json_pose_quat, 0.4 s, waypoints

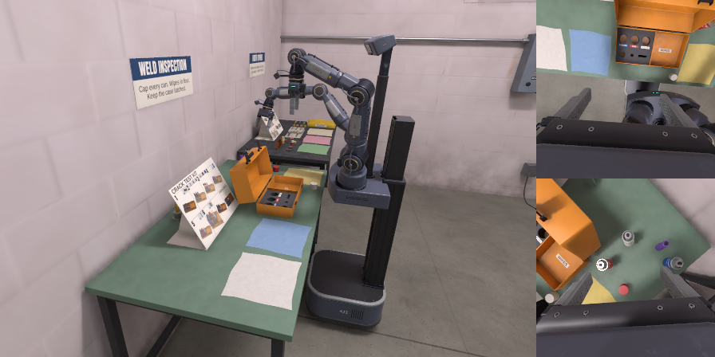R 644 -227 317, 19 30 -94, 78 -63 -4, 110. L 361 262 543, 0 0 -100, 0 -100 0, 110. Base. Camera 148 1643 804, 21 -89 -40, -97 -24 2
{"right": {"position": [0.644, -0.227, 0.317], "rotation": [0.094, -0.890, -0.420, -0.152], "gripper": 0.110}, "left": {"position": [0.361, 0.262, 0.543], "rotation": [0.000, 1.000, 0.000, -0.001], "gripper": 0.110}, "base": [0.000, 0.000, 0.000]}

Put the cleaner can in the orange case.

{"right": {"position": [0.706, -0.263, 0.263], "rotation": [0.111, -0.836, -0.505, -0.184]}, "left": {"position": [0.362, 0.262, 0.543], "rotation": [0.000, 1.000, 0.000, 0.000]}}
